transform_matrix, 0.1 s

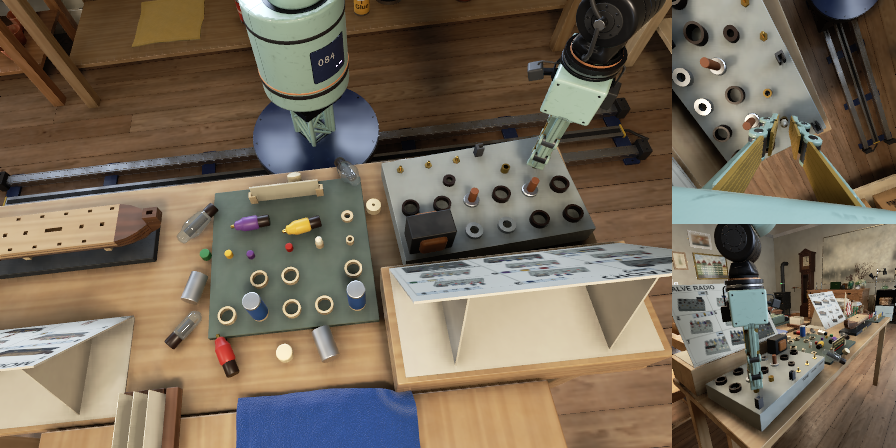R 797 6 104, 0 0 -100, -32 95 0, 23. Base. Camera 963 -644 880, -39 27 -88, 68 73 -8
matrix: -0.946 -0.323 -0.003 0.797 -0.323 0.946 0.001 0.006 0.003 0.002 -1.000 0.104; gripper: 0.023
base: 0.000 0.000 0.000

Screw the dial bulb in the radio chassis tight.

matrix: -0.816 -0.578 -0.004 0.797 -0.578 0.816 0.000 0.006 0.003 0.002 -1.000 0.103
